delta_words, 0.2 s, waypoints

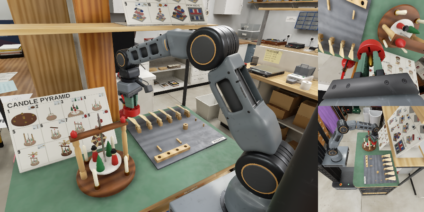R -109 349 679, 1 100 0, -49 1 -87, 14. Base. Camera 622, 1 47 88, 100 -2 0

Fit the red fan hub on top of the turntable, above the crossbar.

R left 26 up 48 near 30 ccw 8 close 6 B500500500
